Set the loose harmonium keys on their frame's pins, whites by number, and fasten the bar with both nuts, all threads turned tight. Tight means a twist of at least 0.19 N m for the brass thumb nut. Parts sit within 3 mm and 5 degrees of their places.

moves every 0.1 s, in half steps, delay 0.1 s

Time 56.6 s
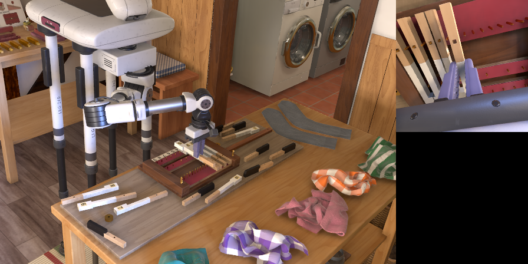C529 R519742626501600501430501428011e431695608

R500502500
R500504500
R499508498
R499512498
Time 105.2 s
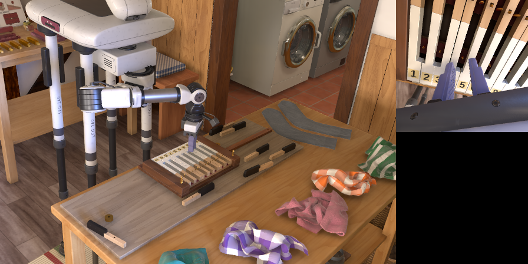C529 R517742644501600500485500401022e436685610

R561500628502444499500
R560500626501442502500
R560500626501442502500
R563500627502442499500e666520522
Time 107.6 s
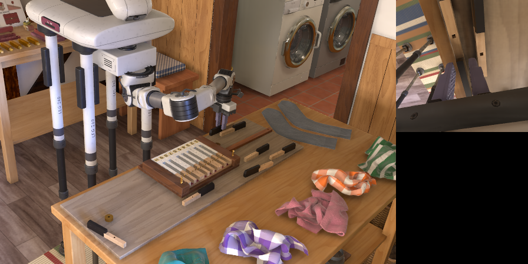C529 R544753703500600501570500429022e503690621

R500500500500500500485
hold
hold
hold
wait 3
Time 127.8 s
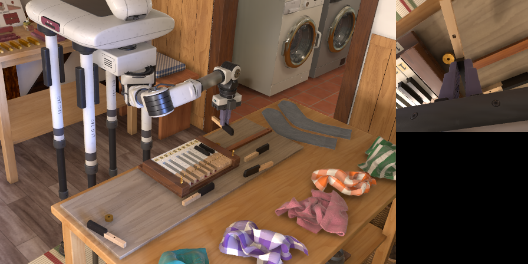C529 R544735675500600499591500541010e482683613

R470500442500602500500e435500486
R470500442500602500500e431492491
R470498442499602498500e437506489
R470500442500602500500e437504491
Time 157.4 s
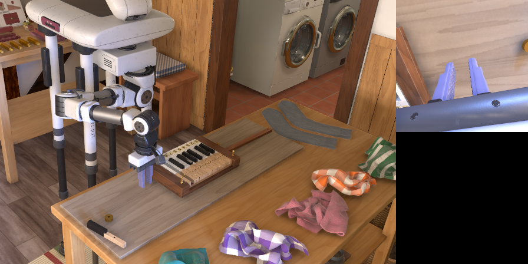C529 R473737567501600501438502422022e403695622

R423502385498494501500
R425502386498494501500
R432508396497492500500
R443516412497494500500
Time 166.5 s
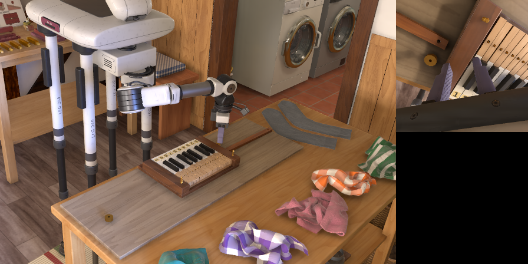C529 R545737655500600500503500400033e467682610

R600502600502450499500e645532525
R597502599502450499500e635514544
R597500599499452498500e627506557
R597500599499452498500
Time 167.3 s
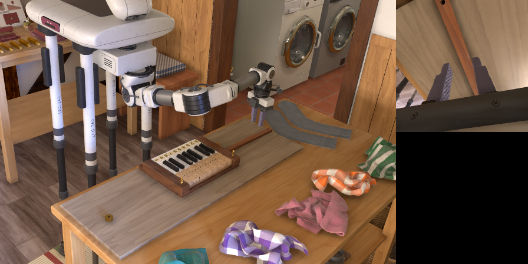C529 R585741695499600501565501424033e518690634

R526534523499488498500
R511518507
R504506502502498499500
hold
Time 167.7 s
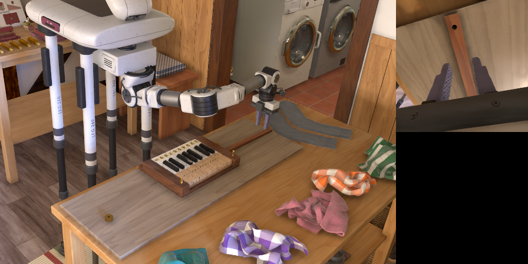C529 R588746699500600500569501428033e522692637

hold
R499506498
R499514498
R500524500
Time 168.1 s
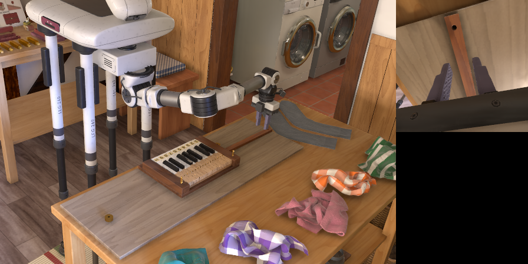C529 R588747698500600501570501428033e522693636

R500530500
R500532500
R500530500
R500526500
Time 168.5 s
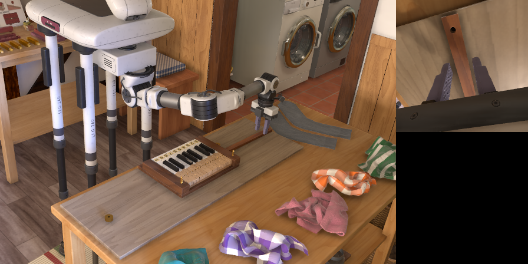C529 R588754698500600501570501428033e522696636

R500520500
hold
hold
R500500500500500500482
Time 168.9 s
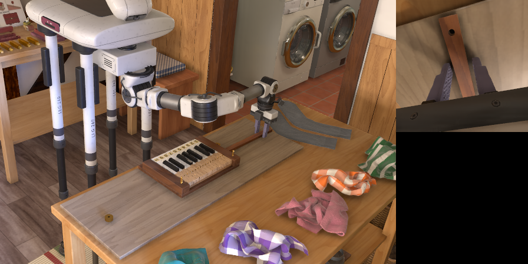C529 R588756698500600501570501428033e522698636

hold
hold
hold
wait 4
R500488500
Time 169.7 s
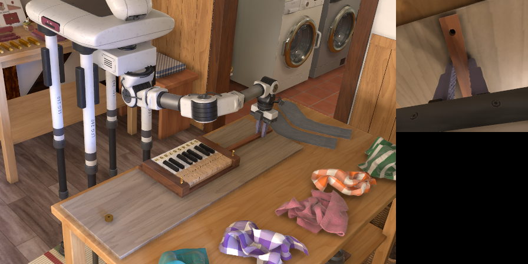C529 R588756698500600501570501428021e522698636

R500470500
R499440498
R496416495
R487412477
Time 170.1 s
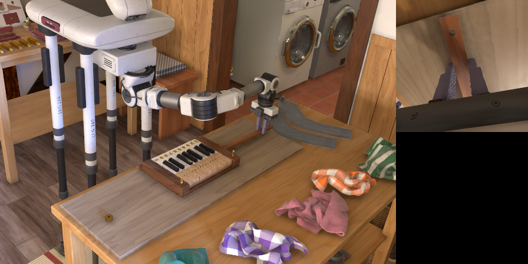C529 R588747698500600501570501428021e521692636

R472424456
R453452425
R437480399500498500500
R428496384e405510422
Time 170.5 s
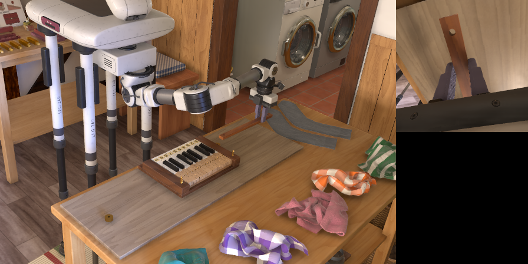C529 R581734686501600501570500428021e508687626

R425500381
R425500381
R425500381
R424500382500498503500
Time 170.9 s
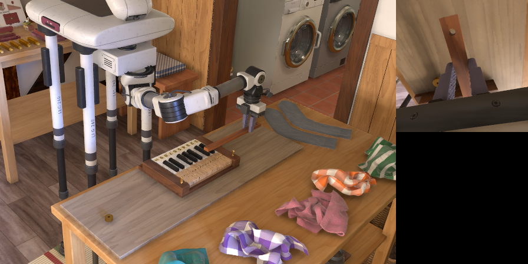C529 R567734664501600501570500429021e491689615

R424500382
R430500387
R437502399e403486490
R454506427e429484498
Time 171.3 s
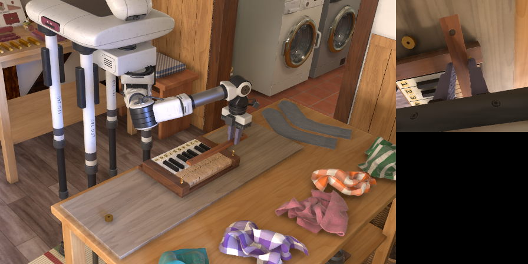C529 R549734636501600501571500430021e462691606

R471510457e458498498
R488516482
R498518494
hold
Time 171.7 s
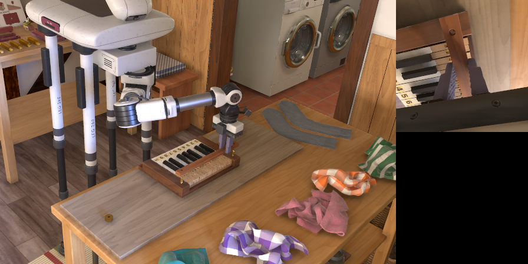C529 R544736628501600501571500430021e457691606

hold
R500500500
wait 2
R500504500502498496500
R500510500503498495500
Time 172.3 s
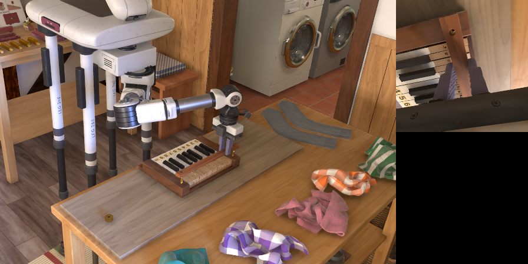C529 R544737628501600501571500430021e456692606

R500512500
R500512500502500499500
R500512500
R500510500
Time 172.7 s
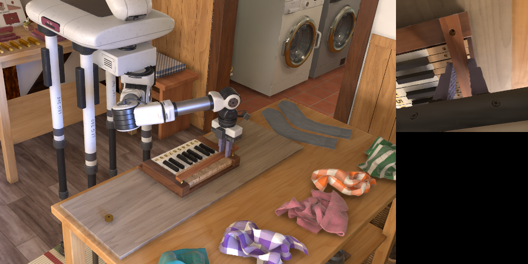C529 R544740628503600503571500430021e455695605

R500506500
hold
hold
hold
R500506500
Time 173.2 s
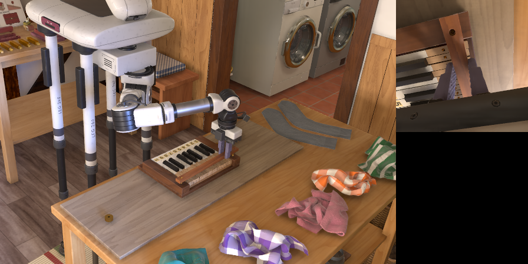C529 R544741628503600503571500430021e455695605

R500514500
R500518500
R500518500
R500516500
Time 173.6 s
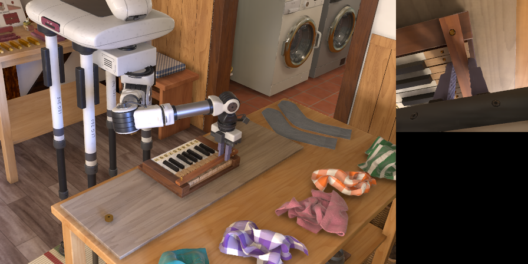C529 R544744628503600503571500430021e455697605

R501514502
R501510502
hold
hold
R500504500502500499510
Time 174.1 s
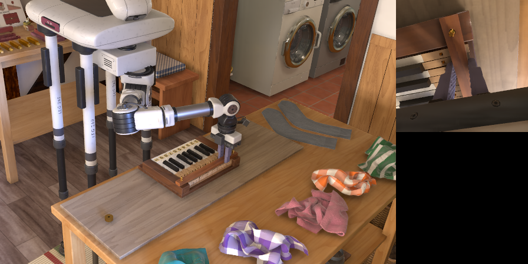C529 R544746628503600502571500430021e455697605

R500504500502500499506
hold
hold
hold
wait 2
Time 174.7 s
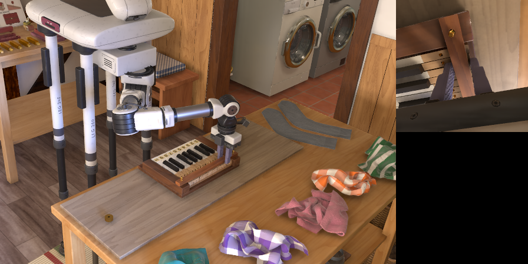C529 R544747628503600503571500430027e455698605

hold
R500486500
R500472500
R501458502
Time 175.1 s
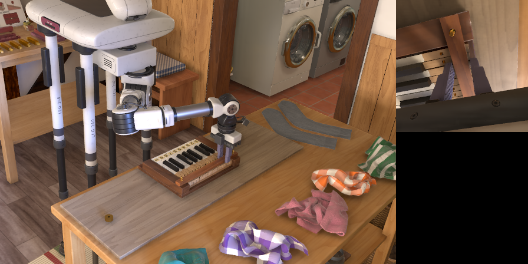C529 R544744628503600503571500430027e455696605

R499454506500498500500
R497468522500490500500
R496488547498482501513
R494498579498470501500
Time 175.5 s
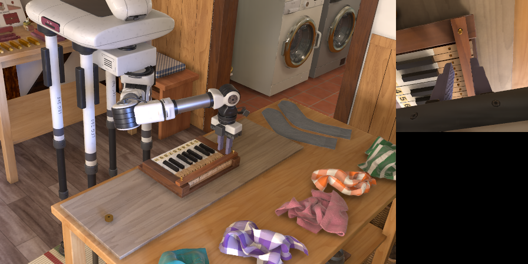C529 R543737631503600503575499434027e455693606

R489500606498460501500
R487502618500454503500
R488504620498454501500
R490522603498460501500
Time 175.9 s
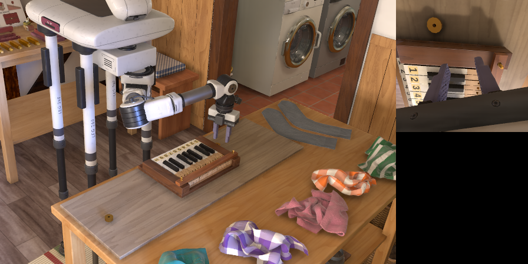C529 R541737653501600502591500458040e462692606

R491538579498470501500
R495540545501482502500
R499532521501492502500
R499518506
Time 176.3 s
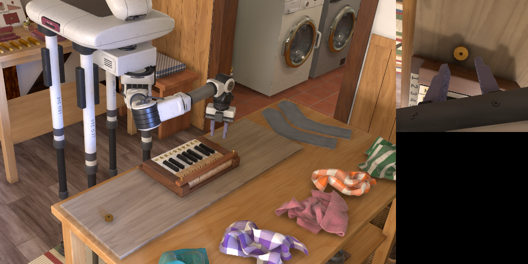C529 R540745668500600501597500477040e472693607

hold
hold
hold
R500506500
R500514500
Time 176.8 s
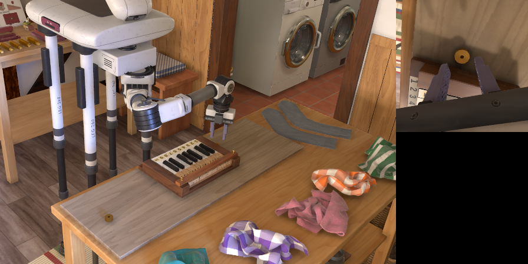C529 R540746668500600501597500477040e473694607

R500524500
R500530500
R500532500
R500530500
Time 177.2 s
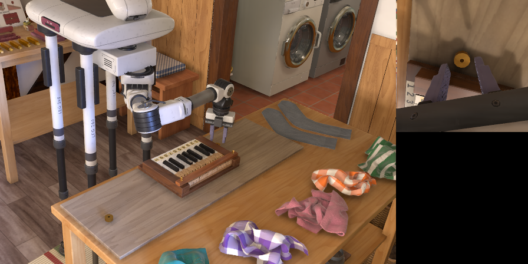C529 R540751668500600501597500477040e473697607

R500526500
R500520500
R500510500
hold
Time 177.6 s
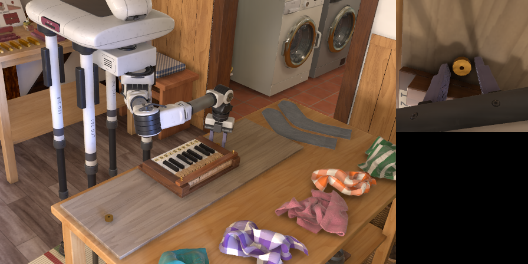C529 R540756668500600501597500477040e473699606

hold
R500500500499500498481
hold
hold
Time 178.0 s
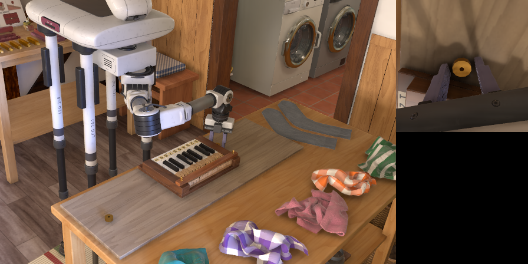C529 R540756668501600500597500477040e473698606

hold
hold
hold
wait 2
R500488500
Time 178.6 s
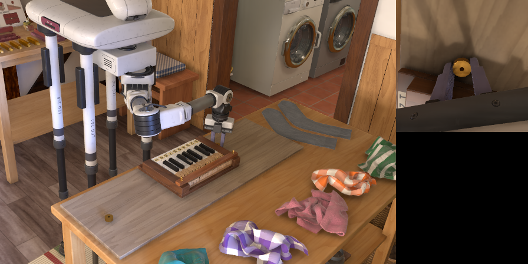C529 R540756668501600500597499477026e473698606

R500470497501498502500
R504440492500488500500
R506418485500472500500
R512414473500446500500
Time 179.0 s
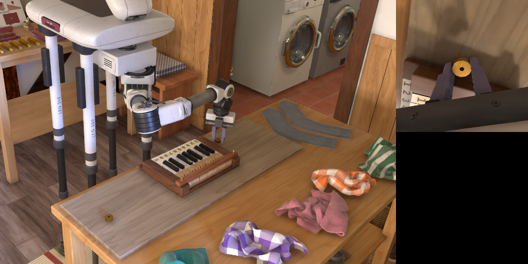C529 R540745666501600501599499487026e472694607

R519426457501422502500e494486502
R524456447498404501500e494496499
R525482444498396501500e496504498
R524498443498392501500e493504498
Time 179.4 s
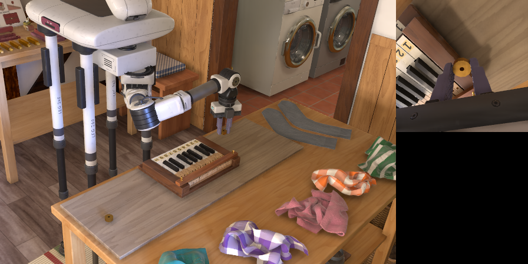C529 R545734656500600501586499550026e471693607

R525500442500392500500e490492500
R525500442500392500500e489494499
R525500444499392498500e498512497
R521506450500402500500
